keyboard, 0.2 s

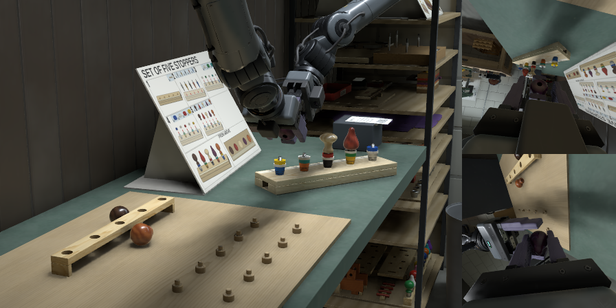R 109 281 1367, -33 58 -75, 23 82 53, 34. L 106 283 1359, 33 57 76, -92 0 40, 56. Base. Camera 439, 0 23 97, 100 1 0

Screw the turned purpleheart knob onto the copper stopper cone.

R> d1 r3 w3 x33 L> a2 r2 s4
